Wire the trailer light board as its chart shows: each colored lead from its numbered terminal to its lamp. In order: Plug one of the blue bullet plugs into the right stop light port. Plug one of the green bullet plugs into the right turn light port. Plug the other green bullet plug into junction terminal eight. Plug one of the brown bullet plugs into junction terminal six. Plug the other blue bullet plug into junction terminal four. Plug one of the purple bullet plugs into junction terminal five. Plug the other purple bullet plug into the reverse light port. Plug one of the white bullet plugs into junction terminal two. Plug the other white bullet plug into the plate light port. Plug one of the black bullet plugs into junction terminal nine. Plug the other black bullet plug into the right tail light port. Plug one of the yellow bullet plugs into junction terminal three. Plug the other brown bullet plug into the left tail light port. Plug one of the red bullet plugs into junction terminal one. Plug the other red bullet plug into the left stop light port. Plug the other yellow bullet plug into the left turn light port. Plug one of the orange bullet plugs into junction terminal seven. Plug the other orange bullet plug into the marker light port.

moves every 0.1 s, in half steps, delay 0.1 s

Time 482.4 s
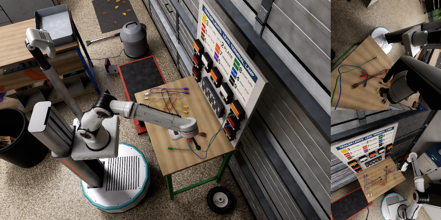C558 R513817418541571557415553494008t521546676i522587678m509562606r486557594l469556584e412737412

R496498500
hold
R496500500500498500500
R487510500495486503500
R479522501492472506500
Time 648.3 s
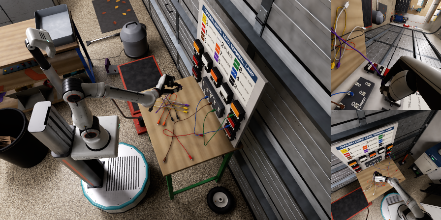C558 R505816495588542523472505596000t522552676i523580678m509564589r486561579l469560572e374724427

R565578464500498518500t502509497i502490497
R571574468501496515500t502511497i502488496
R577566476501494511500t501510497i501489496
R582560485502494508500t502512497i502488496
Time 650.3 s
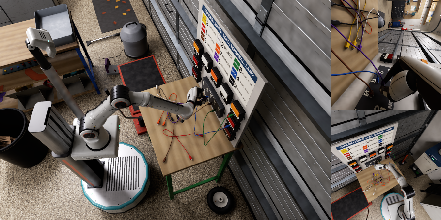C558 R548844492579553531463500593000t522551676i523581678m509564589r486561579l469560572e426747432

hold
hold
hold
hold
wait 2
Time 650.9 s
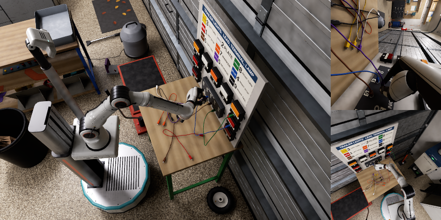C558 R548844492579553531463500593000t522551676i523581678m509564589r486561579l469560572e426747432

hold
hold
hold
hold
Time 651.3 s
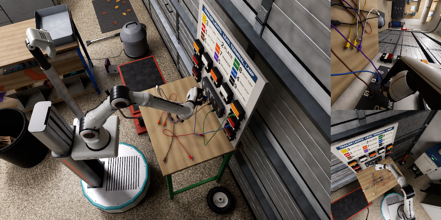C558 R548844492579553531463500593000t522551676i523581678m509564589r486561579l469560572e426747432

hold
hold
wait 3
R505498502501504497500
R512500503502506495500
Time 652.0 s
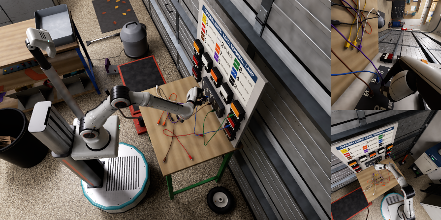C558 R548844492579553531463500593000t522551676i523581678m509564589r486561579l469560572e426747432

R512502503502506495500
R512500501503506496500
R508498503
R506496504
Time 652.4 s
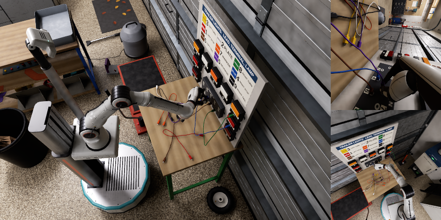C558 R551844493582550528467500595000t522551676i523581678m509564589r486561579l469560572e427748432

R505496502
R504498500
R504498500t501509498i501490497
R506496499t501511497i502487496
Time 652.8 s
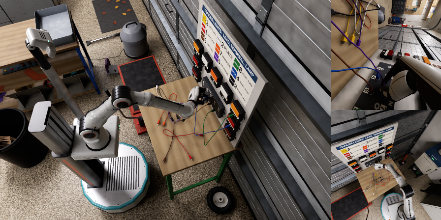C558 R552844494582550528468500595000t522552676i523581678m509564589r486561579l469560572e428749433

R504496500t501513496i502485495
Rt501515495i503483494
Rt501518495i503481493
Rt501519494i504479492
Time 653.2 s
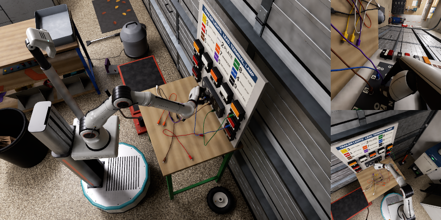C558 R553844494582550528467500595000t523552676i523581678m509564589r486561579l469560572e428749433

hold
hold
hold
R504498498
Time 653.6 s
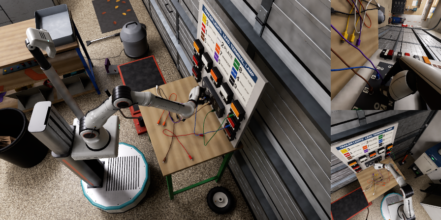C558 R553844494582550528468500595000t523552676i524581678m509564589r486561579l469560572e428749433

R506496499
R509496500
R512496501
R513498500
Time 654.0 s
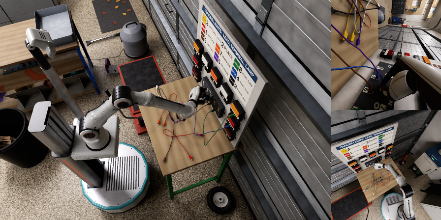C558 R553844494582550528467500595000t523552676i524580678m509564589r486561579l469560572e428750433

R516496501
R517496503
R519498502
R516498501
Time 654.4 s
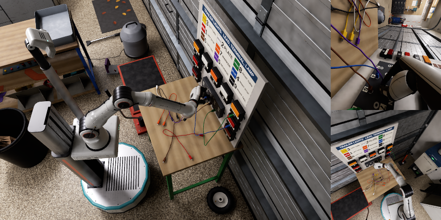C558 R554844495582550528467500594000t523552676i524580678m509564589r486561579l469560572e429751433

hold
hold
R505498497
R495498494
R484498490
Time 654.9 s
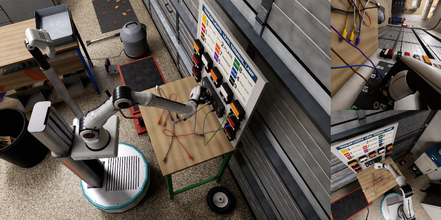C558 R554843495582550528467500595000t523552676i524580678m509564589r486561579l469560572e429750433

R476498487
R477496489
hold
Rt503520493
